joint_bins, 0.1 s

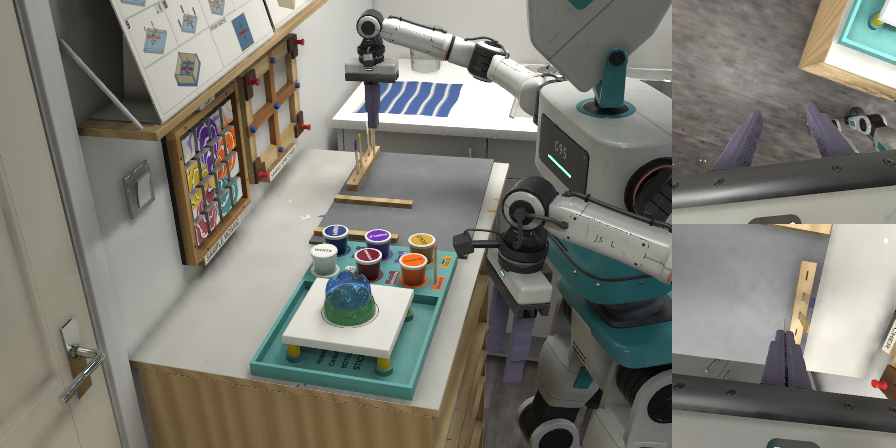R joints 93 86 -74 66 82 -107 -85, 353 -674 153, 0 -1 -100, 90 -44 1, 1. L joints 131 76 -113 118 103 -97 40, 382 359 177, 10 0 -100, 0 -100 0, 64. Torso joints 393. Base. Camera 758 1278 953, -13 -87 -48, -98 18 -6

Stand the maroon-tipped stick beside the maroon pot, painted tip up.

126 133 130 152 136 127 150 0 128 128 128 128 128 128 128 128 128 128 128 128
